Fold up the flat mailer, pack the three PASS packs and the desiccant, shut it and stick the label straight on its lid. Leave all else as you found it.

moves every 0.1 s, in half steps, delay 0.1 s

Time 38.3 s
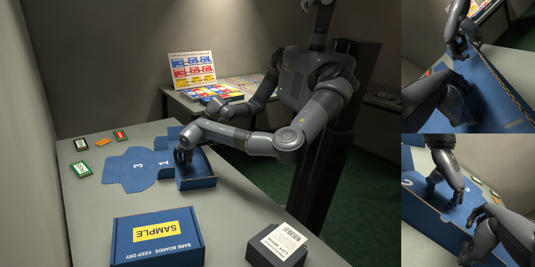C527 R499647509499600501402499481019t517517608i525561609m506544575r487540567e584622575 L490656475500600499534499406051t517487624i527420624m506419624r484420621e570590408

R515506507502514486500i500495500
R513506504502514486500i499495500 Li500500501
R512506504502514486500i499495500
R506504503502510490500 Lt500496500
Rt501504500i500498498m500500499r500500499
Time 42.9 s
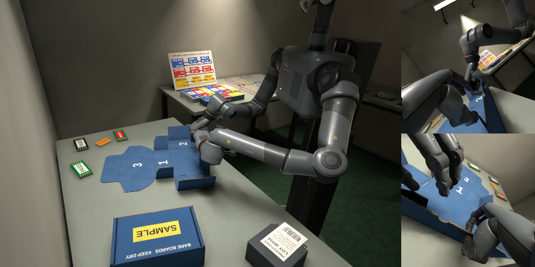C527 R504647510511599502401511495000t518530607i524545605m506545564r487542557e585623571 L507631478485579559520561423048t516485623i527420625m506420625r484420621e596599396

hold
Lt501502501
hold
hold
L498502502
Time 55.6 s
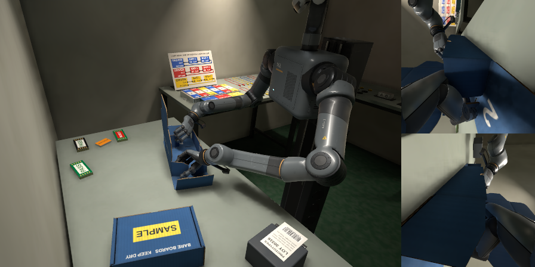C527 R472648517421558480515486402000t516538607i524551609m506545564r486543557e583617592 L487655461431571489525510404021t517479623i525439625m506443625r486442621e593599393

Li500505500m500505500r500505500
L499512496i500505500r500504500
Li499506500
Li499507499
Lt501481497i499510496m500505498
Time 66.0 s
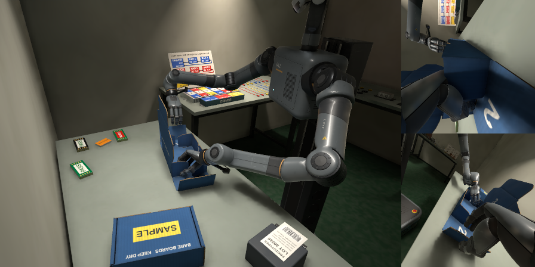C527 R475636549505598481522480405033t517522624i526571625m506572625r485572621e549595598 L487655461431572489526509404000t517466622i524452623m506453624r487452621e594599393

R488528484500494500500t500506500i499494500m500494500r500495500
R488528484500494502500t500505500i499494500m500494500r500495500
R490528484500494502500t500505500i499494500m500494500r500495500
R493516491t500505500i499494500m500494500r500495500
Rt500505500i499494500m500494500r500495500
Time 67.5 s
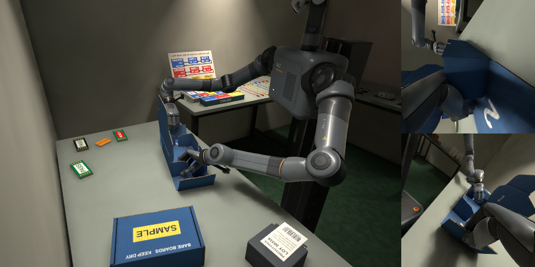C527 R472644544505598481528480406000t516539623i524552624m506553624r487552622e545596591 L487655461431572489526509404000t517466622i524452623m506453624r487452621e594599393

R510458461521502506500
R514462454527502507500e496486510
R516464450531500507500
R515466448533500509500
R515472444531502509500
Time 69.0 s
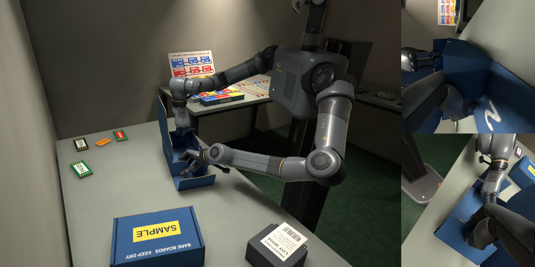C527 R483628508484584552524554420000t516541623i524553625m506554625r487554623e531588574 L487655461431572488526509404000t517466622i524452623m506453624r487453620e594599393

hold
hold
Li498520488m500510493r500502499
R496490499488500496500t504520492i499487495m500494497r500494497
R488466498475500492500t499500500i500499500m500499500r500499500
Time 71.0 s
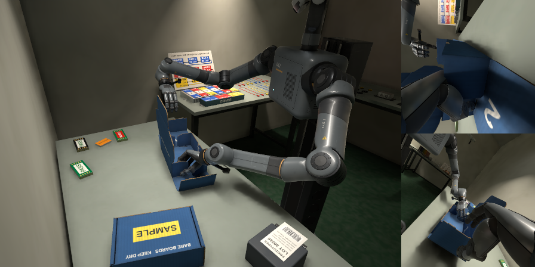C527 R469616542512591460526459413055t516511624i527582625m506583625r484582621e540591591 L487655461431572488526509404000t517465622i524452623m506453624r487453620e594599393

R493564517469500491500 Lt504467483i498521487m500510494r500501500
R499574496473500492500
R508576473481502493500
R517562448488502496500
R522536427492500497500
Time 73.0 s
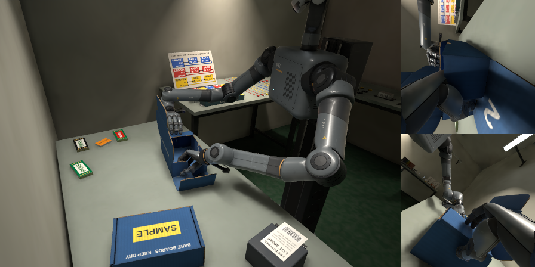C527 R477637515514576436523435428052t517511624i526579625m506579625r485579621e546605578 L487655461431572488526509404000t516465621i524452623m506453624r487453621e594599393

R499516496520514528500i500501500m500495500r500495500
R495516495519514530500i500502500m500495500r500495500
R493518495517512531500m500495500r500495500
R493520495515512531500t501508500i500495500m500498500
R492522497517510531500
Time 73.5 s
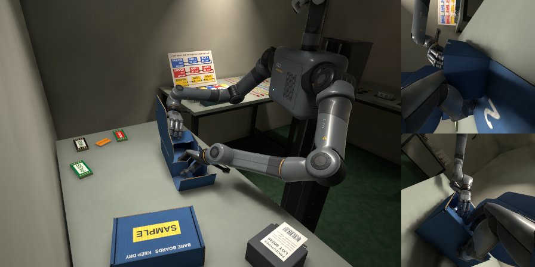C527 R474642514485586451528456414049t516510624i526578625m506572625r485571621e555610584 L487655461431572488526509404000t516465621i524452623m506453624r487453621e594599393

R490530498517510531500
R488542500517510533500m500498499
R486552500517510533500i499491499 Lt505467484r500504498
R485560504516508527500
R484566510515508521500
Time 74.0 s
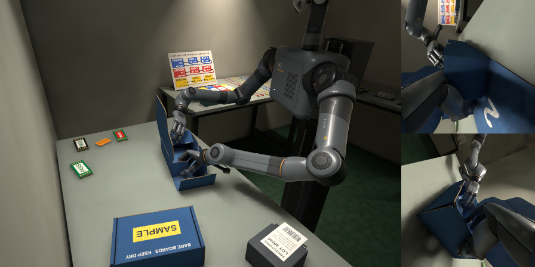C527 R472643513455581462531474409051t518514624i527586625m506576624r485570621e564613587 L487655461431572488526509404000t516465622i524452623m506452624r487452621e593599394

R490508500500500498500 L492506501500500498500
R490506500501498492500
Rt500505499
Rt500508499i499490500 L501506496
R500510502i499489500 L500506498
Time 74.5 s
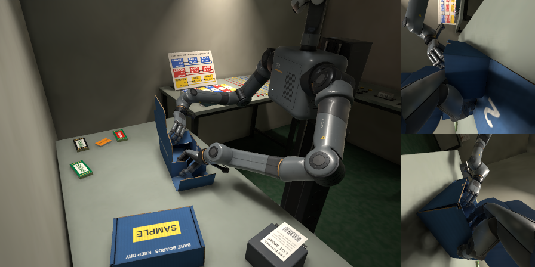C527 R471643513450577461532475409050t517513624i527584625m506573624r485570621e566614587 L486655461432572488527509404000t516466622i524453623m506453624r487453621e593598393

Rt501509499m500499500
hold
hold
R502500500500498486500t501508500i499490500
R506490499498494473500t500503500i500496500
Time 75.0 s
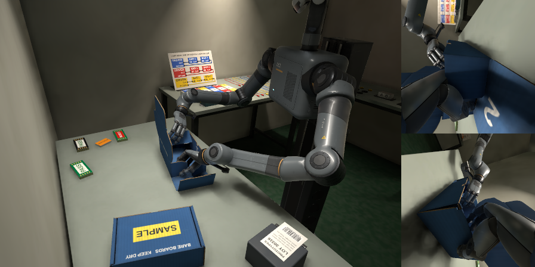C527 R471643513450577461532475409049t517513623i527584625m506573624r485570621e566614587 L486655461432572488526509404000t516466622i524453623m506453624r487452621e593598393

R504486499493490470500t500501500i500501500m500501500
R502486498489486470500t500498500i501506500m500502500r500501500
R502486498485484467500t500497500i501505500m500503500r500502500
R500486500483484467500t500498500i500504500m500503500r500503500 L500506498
R499488504483486469500t501497500i500504500m500504500r500505500
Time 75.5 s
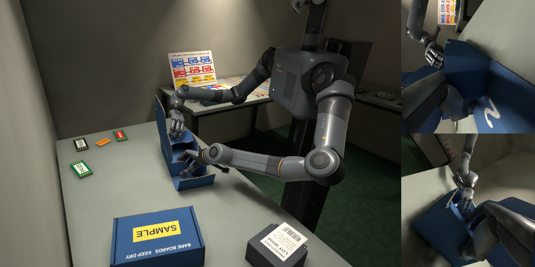C527 R474640512476584451532460414053t516510624i527585625m506575624r485571621e557610585 L486655461432572488526509404000t516466622i524453623m506453624r487453621e593598393

R499490506485486469500t501495500i501506500m500514500r499513500 Lm500509495r500505497
R497492508485486469500t501495500i500504500m500516500r499514500
R497494508485484469500i500501500m500509500r499511500
R495494507485486469500t501500500i500499500m500501500
R495494505486488471500i500497500
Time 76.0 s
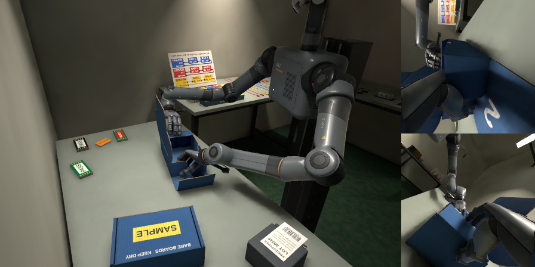C527 R475637514508578438528438427072t516502623i528591625m506590624r484586621e546605578 L486655461432572488526509404000t516466622i524453623m506453624r487453621e593598393

R497498504491492480500t501507500i500499500r500499500
Rt501509500i500499500
Rt500509500i500498500m500498500r500497500
R500500498t500508500i500497500m500497500r500497500
Rt501507500i500497500m500496500r500496500
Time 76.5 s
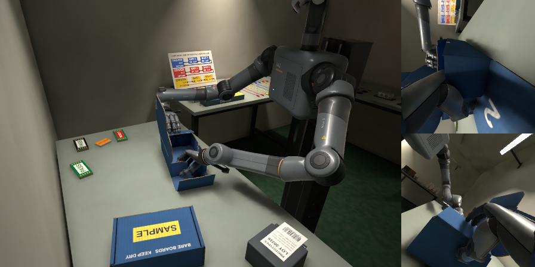C527 R475636514523571433523429433065t516508623i527589625m506588625r484586621e539600573 L486655461432572488526509404000t516466622i524453623m506453624r487453621e593598393

Rt501506500i500497500
Rt501506500i500497500m500497500r500497500
Rm500497500r500497500
Rt500503500r500497500
Rm500498500r500497500
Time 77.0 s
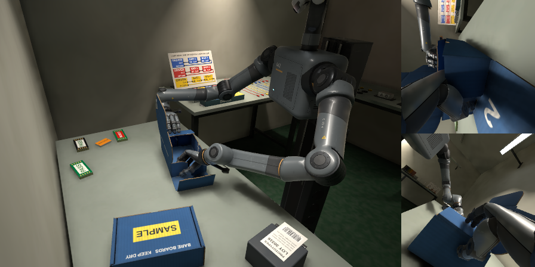C527 R475636514523571434523430433055t517513623i527584625m506584625r484581621e539600573 L486655461432572488526509404000t516466622i524453623m506453624r487453620e593598393

Rm500498500
R505500497502502500500t501506500i500497500m500497500
R514498490502504502500
R516500490503506505500t501507500i500497500m500497500r500499500
R509504493505506505500i500497500r500498500
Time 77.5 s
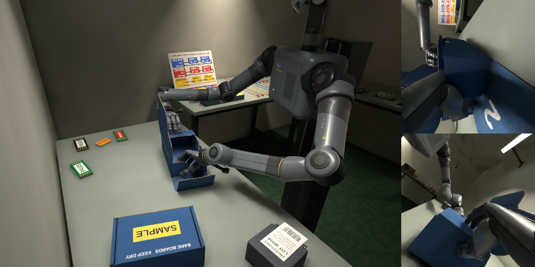C527 R476635513520572434522431431051t517514624i527581625m506581625r485578621e542602575 L486655461432572488526509404000t516466622i524452623m506453624r487453620e593598393

R505508497509506508500 Li498522486r500503499
R503510496512506512500
R501512496514508516500
R499514494515512521500t500507499i500498499m500497499r500497500
R497516493518514525500t500507499i500497499
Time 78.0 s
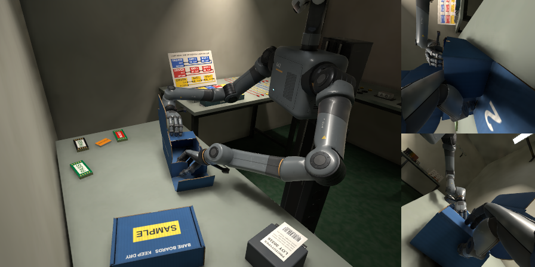C527 R477638513508580441524441423046t517516624i526579625m506579625r485576621e548606580 L486655461432572488526509404000t516466622i524453623m506453624r487453621e593598393

R495516493520512528500m500497500 L500506500
R495512493515508523500t499506499i500498500r500498500
Ri500498500m500498500
hold
hold
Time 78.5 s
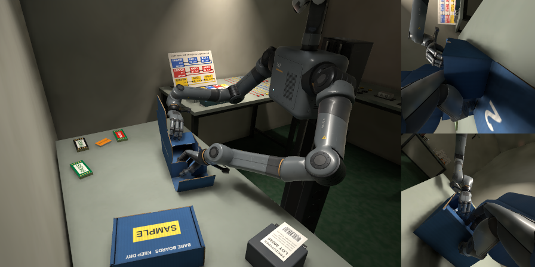C527 R475641513489586451527455415040t517520623i526576624m506575624r485573621e554609584 L486655460432572488527509404000t516466622i524453623m506453624r487453621e593598393

hold
R496510497505506507500
R497518495508510513500t500504500
R498518498510508516500t500505500i500497500m500499500r500498500
R496516499510506516500
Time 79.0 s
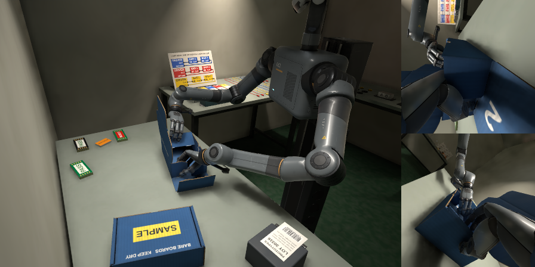C527 R475643513481587455526460412038t516521623i526576624m506574624r485572621e556610585 L486655460432572488527509404000t516466622i524453623m506453624r487453621e593599393

R494516499510506516500t501504500i500497500m500498500
R494514497508506515500t501504500i500497500r500498500 Lm500508496r500504498
R496510497i500497500m500498500
Rt500505499i500496500m500498500r500498500
Rt500506499i500496500m500498500
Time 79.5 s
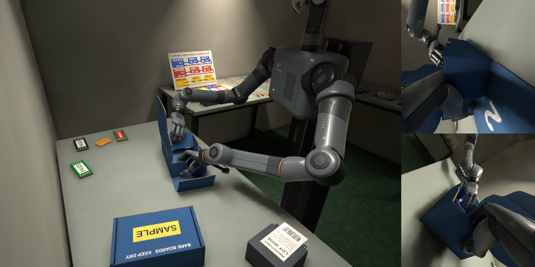C527 R474645513470587461526469409032t517524623i526573624m506572624r485569621e560611587 L486655460432572488527509404000t516466622i524453623m506453625r487453621e593599393

Rt501507499i500496500m500498500r500499500
Rt501508499i500495499m500497500r500498500
Rt501510498i500495499
R498502498500500500500t501511498i500494499m500497500r500498500
Rt501512497i500494499m500497499
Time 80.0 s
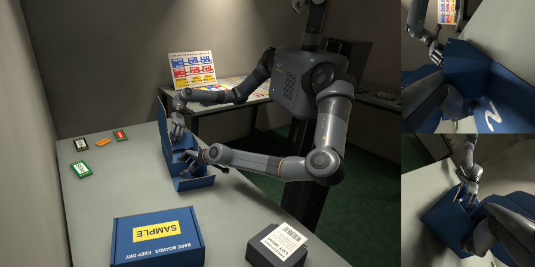C527 R474645513470587462526469409027t517526623i526570624m506569624r486567621e560611587 L486655460432572488527509404000t516466622i524452623m506453625r487453621e593599393

Rt501513497i500494499m500497499r500499500
Rt502514497i500494499m500497499r500498500
Rt502514497i500494499
Rt502515496i500494499m500496499
Rt502516496i500494499r500498500
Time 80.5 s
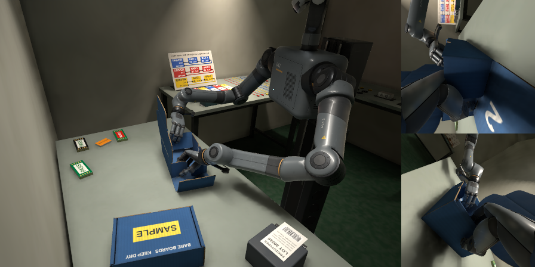C527 R473646514469587462526469408020t516529623i525566624m506566623r486564621e561611587 L486655460432572488527509404000t516466622i524452623m506453624r487454621e593599393

Rt502511497i500497499m500498500
Rt502507499i500499500m500499501
Rt502505499i500501500m500500501
R499502494500500502500t502513497i500496499m500498499
R497506493503500507500t503523492i499491497m500495497r500498499
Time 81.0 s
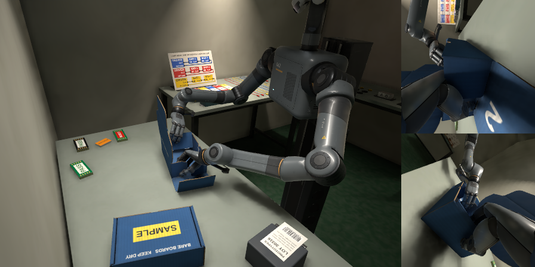C527 R473645514469587462526469408021t517528623i525566624m506565624r486563621e560611587 L486655460432572488527509404000t516466622i524452623m506453624r487454621e593599393

R497508495505500509500
R497512495504502511500t503524492i499490497m500494498r500495498
R495514495504504513500i499490497m500493498
R495516495504502513500t504523492i499489497
R492522497506502513500t504523491
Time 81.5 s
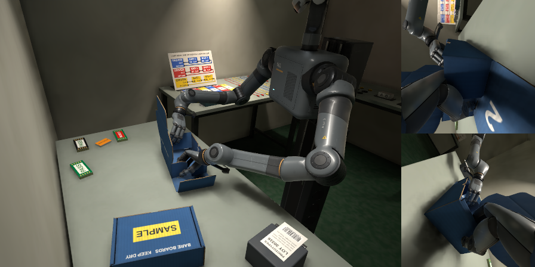C527 R472647514459585466527476407015t516533622i525564623m506564623r486563621e563612587 L486655460432572487527509404000t516466622i524452623m506453624r488454620e593599393

R490526496506504515500t504524491i499489497m500493497
R490530496504504515500t504524490i499489496m500494498r500496499
R490536496503504517500
R494538499504504513500t505524490i499489496m500494498
R494534499
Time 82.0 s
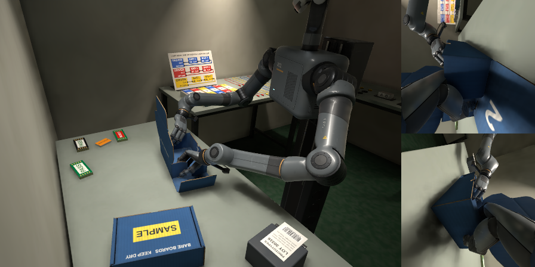C527 R471649514445578471528484405007t514538620i525560622m506562623r486563621e567614588 L486655460432572487527509404000t517466622i524452623m506454624r488454620e593599393

Rt506523490i499490497m500494498
Rt507523490i499490497m500494498
Rt507523490m500494498
Ri499490497m500494498r500494498
R495528495t508524489i499490496
R495530495t508525488i499489496m500493498
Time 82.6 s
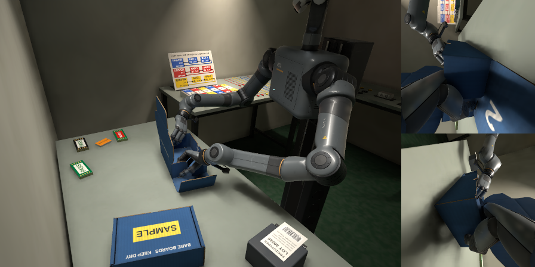C527 R471650515444577471528485405003t513540619i525558622m506561623r486564621e568614588 L486655460432572487527509404000t517466622i524452623m506454624r488454620e593599393

R496532497t508526487
Ri499488495m500493497
hold
R495530495
R495530495503500496500
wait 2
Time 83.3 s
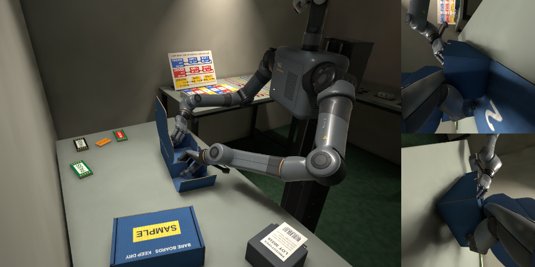C527 R471650515443577471528485405003t512541619i525558622m506561623r486564621e568615588 L486655460432572487527509404000t517466622i524452623m506454624r488454620e593599393

Lt506467483i498523485m500507496r500502499
hold
R495528495
R495522495501500494500
hold
R495524495
R497530495
R497536495502500498500
hold
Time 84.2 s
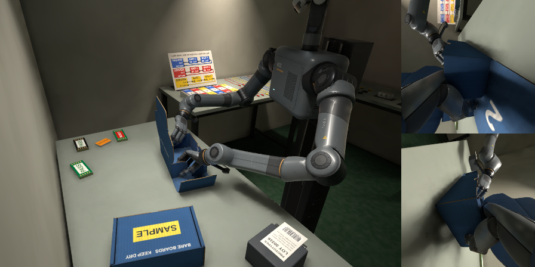C527 R471650515443577471528485405003t512541619i525558622m506561623r486564621e568615588 L486655460432572487527509404000t517466622i524452623m506454624r488454620e593599393

hold
R495534495501500494500
hold
hold
R497536495t509524489i499490496m500493498
R497538495503500496500t508517493i500493498m500496499r500495499
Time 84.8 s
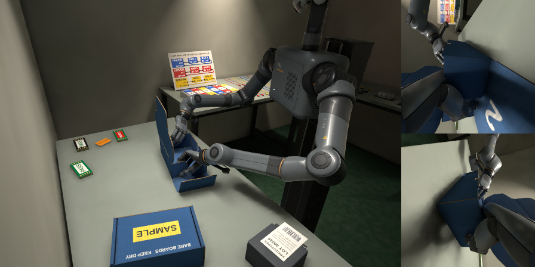C527 R471650515442576471528485405003t512541619i525558622m506561622r486564621e569615588 L486655460432572487527509404000t517466622i524452623m506454624r488454620e593599393

R497544495t507510497i500497499m500498499r500496499 Lt504467484i498524485
R497544495500500498500t506506499i500500501m500499500r500497499
R496544497500500500500t506504500i500502501m500500501
R496548499t505503500i500503501m500501501
R498548502t504503499i500503500r500499500
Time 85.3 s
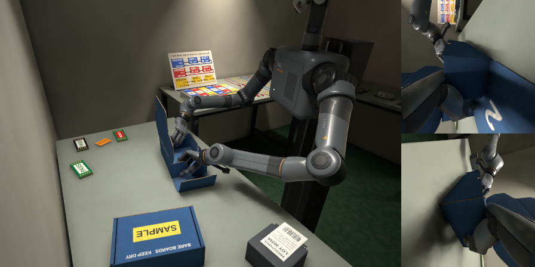C527 R471653514443577471527485405007t514537621i525559623m506561623r486563621e569615587 L487655460432572487527509404000t517466622i524452623m506453625r488454621e593599393

R498546502t503506499i500500501m500498500 L497506506
R496548501499500504500t503506499i500499500m500498500
R495548503t503505499i500499500
hold
Rt502504499i500501500
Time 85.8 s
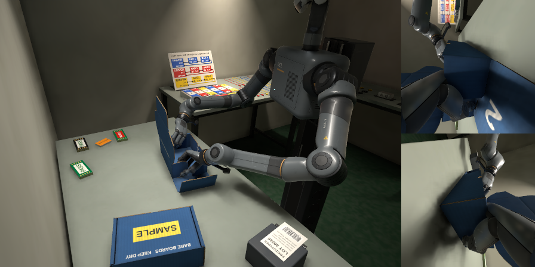C527 R471654514444578472526485405009t515535622i525560623m506561624r486563621e568615587 L487655460432572487527509404000t517466622i524452623m506453625r488454620e593599393

hold
hold
R495528503499498504500t501502500 Lt502482494i499513493m500503498r500501499
R495510503500496502500t500501500i500499500r500499500 Lt500499500i500501500m500501500r500499500
R494498501498496502500t500499500i500501500m500501500r500501500 Lt500501500i500499500m500499500
R494486501498498500500t500498500i500502500m500502500r500502500 L498502498t500501500i500499500m500498500r500498500
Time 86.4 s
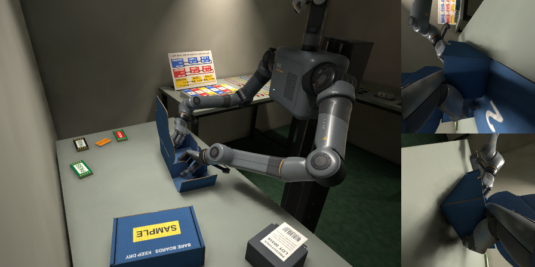C527 R471654514446580473527486405010t515535622i525561623m506561624r486563621e567615587 L487655461432572488527509404000t517467622i524450624m506453625r487454620e593599393

R498470502504498490500t500498500i500503500m500503500r500503500 L506480487500496502500t500501499i500499499m500497499r500497500
R502456500509496479500t500497500i500503500m500503500r500503500 L512452478500492502500t500502500i500498500m500497500r500497500
R507450497513494472500t501493501i500505501m500506501r500505500 L516426474500492502500t500508500i501488500m500488500r499489501
R508450499515494470500t501493501i500505501m500506501 L518414477500494502500t500515501i502482501m500482500r498478500
R510448502515494470500t501494501i500504501 L520410477503498496500t500513501i501484501m500486500r498482500
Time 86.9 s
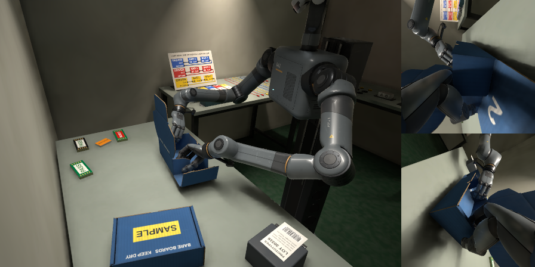C527 R472644514462590478528488405021t516529623i525566624m506567624r485569621e560610588 L489643456432571484531509405014t517474622i524443623m506444624r487444621e597595389

R513446504515496468500i500503501 L521414473506502489500t500505501i501490501m500489500
R514444502515496468500t501498500 L522440467511504480500t500498500r500496500
R512448500515498470500i500501500 L523474461515506472500t500495500
R510468486509510479500 L521492459515506470500
R509492471506522487500t500499500 L518498462515504472500
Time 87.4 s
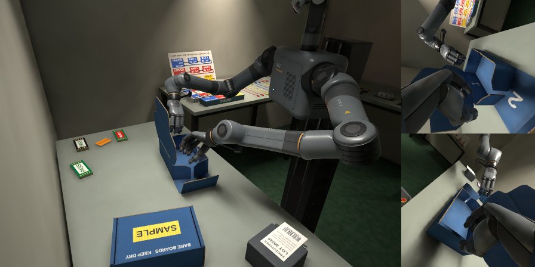C527 R476629515488599491527494404029t517524623i526570625m506570625r485570621e547601587 L496628448444582493530512405033t517479623i526429625m506429624r485429621e597570378

R509502467505528493500 L516498466514502474500
R507500469503526494500 L513498468512502476500
R507502469503524494500 L515500472512502478500e500476500
R507504467503526492500 L517502470512504476500e506504499
R508506461505530493500 L520504465515506470500
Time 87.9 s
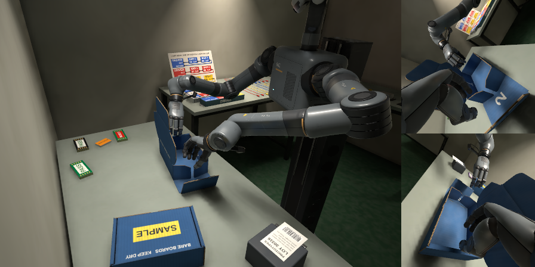C527 R478630506494600497503497400030t517524623i526570625m506570625r485570621e547603584 L501628440463593505531517406032t517478623i526429625m506429624r485428621e595551376

R509518459505534493500 L520502463518506466500
R509540459505532493500 L520506463518506464500
R507562469503526492500 L517516472515506470500
R505582485503514496500 L510534489506504479500
R501588496 L502538502500502488500
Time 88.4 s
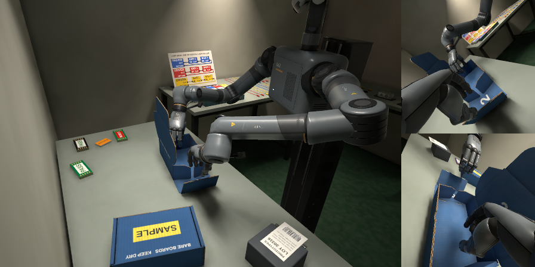C527 R481640497501600502476503403030t517524623i526570625m506570625r485570621e549607578 L507631431490598520531522408032t517478623i526429625m506429624r485428621e595555376

R500574502 L499522504
R502556500 L502506502
R502546500 L502500500
R502534500
R501528504m500502500
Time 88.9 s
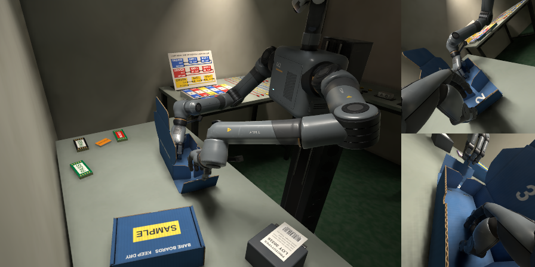C527 R481655496500600502475502403029t517523623i525568624m506568624r485570621e552611576 L508634432494598519531520407032t517478623i526429625m506429624r485428621e592558377

Ri500502501
hold
Ri500503501m500502501
Rt500502501i500504501
Rm500501501
Ri500505502 L492502499
Ri500505501
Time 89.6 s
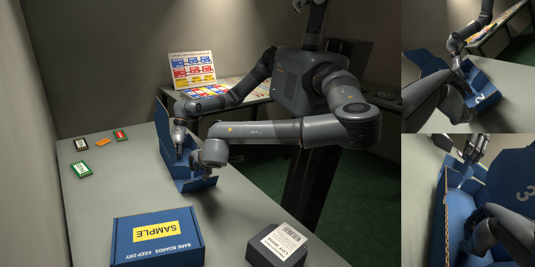C527 R481655496500600502475502403030t517523624i525568624m506570625r485570621e552611576 L508635432493598519531520407032t517478623i526429625m506429624r485428621e592558377

Rt501501500
hold
Ri501506501
Lt500499500i500502500m500502500r500502500
L497514504500498498500t500496500i500505500m500505500r500505500
Ri501507501 L501528506500494498500
L503534507500494498500t500496500i500505500m500505500r500505500
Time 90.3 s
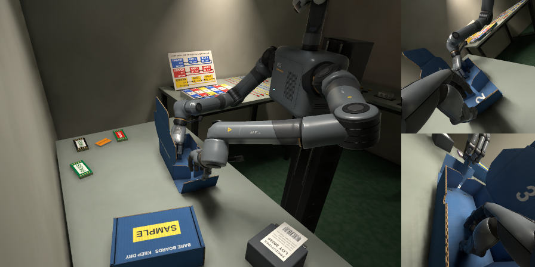C527 R481655496500600502476502403030t517523624i525568624m506570625r485570621e552611576 L507635432494598519532520407029t517477623i525431625m506431624r485431621e592559377

L503534507498494500500t500497500i500505500m500505500r500505500e500500500
L503534507498494500500t500497500i500505500m500505500r500505500
Ri501507501 L501532506500494500500t500497500i500505500m500505500r500505500
Rt501501499 L499522506t500497500i500505500m500505500r500505500
L498510502t500497500i500505500m500505500r500505500
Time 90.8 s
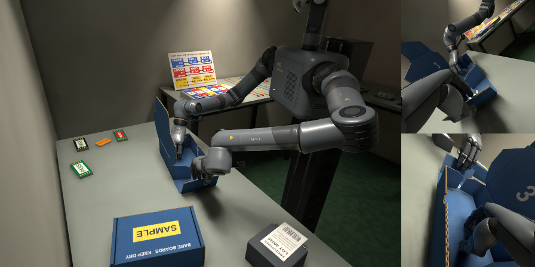C527 R481655497500600502476502403030t517524624i526569624m506571625r485570621e552611576 L509644434493598518538520409016t517472623i525439625m506439624r486438621e592561377

Ri501507502m500500501 Lt500496500i499505500m500505500r500505500
Rt500501500i501506501 Lt500496500i499505500m500505500r500505500
Rt500505500i500501501m500499500 Lt500496500i500505500m500505500r500505500
Rt501509499i500498500m500498500 Lt500496501
Rt501511498i500496499m500497499 Lt500496501
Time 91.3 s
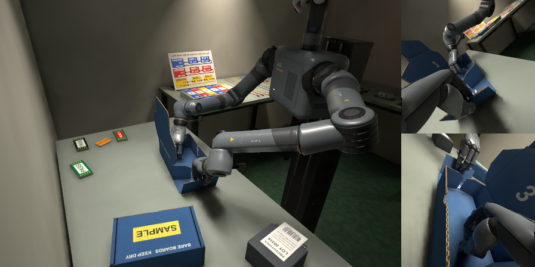C527 R481655496500600501476501403030t517523623i526569624m506570624r485570621e552611576 L510645435493598518538520410003t517466623i524447625m506447625r487446621e592561377

Rt501510498 L494500501t501488496i499508497m500504498r500505500
Rt501508499i500497500m500499500 L490484513494500497500t503473487i499516492m500508495
Rt501504499i500498500 L485466528489500494500t506462477i498523487m500512492r501507497
R501528506t501503500m500501500 L482460538481500491500i498521488m500511493r501508496
R501528508t500501500i500500501 L478462545474500488500t506463479i498522489m500512494
